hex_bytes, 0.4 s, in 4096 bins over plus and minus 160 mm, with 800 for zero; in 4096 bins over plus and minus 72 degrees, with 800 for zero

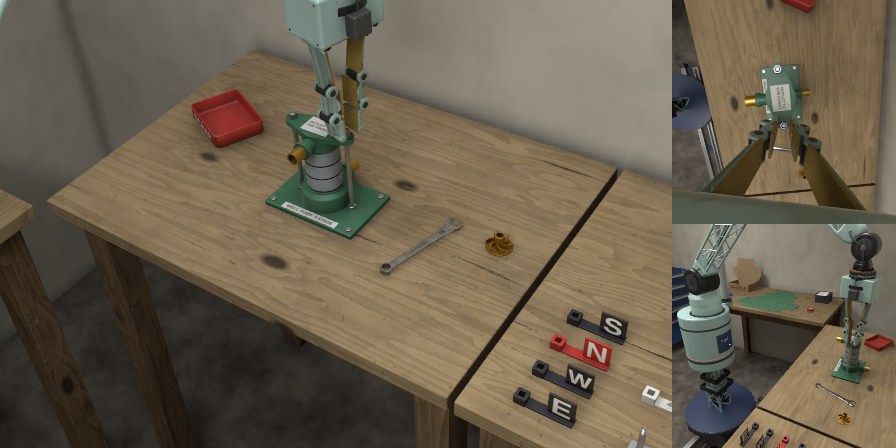R -50 810 1154, 0 100 0, 76 0 65, 22. Camera 997, -5 66 75, 100 8 0

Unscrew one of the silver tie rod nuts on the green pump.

7FC7FD8078017FEB34DFE
